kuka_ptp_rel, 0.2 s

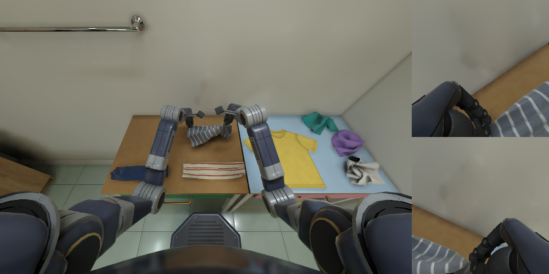R joints 13 28 -30 102 5 -80 29, 557 -102 950, 15 20 -97, 99 -8 14, 0, tips 15 35 125, 24 45 124, 7 48 125, -10 43 56, -22 42 51. L joints -8 29 -6 84 0 -72 14, 594 84 884, 6 -11 -99, -100 4 -6, 0, tips 15 -34 124, 24 -47 124, 6 -47 124, -10 -43 56, -22 -42 51. Torso joints 597. Base. Head 0 54. Camera 107 0 1448, 58 0 -82, 0 -100 0

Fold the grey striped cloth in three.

R: PTP_REL {A1 -0.15, A2 1.09, A3 0.27, A4 0.12, A5 0.67, A6 -0.70, A7 -0.30}
R: GRIP(0.5)
L: PTP_REL {A1 0.26, A2 0.27, A3 0.11, A4 3.35, A5 -0.41, A6 -2.31, A7 -0.01}
